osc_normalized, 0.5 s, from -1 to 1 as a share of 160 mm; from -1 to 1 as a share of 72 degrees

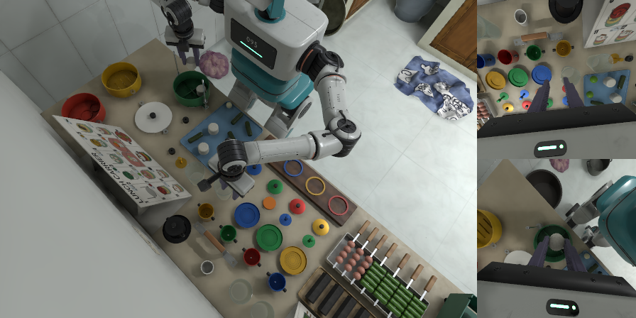R 269 -193 169, -13 -10 -99, -61 79 0, 39. L 540 280 178, 0 0 -100, 0 -100 0, 36. Base. Camera 750 466 1045, -32 -26 -91, -69 73 4

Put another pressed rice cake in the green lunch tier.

[-0.002, -0.058, -0.342, -0.007, 0.004, 0.088, 0.40, 0.000, 0.000, 0.000, 0.000, 0.000, 0.000, 0.43, 0.000, 0.000, 0.000]
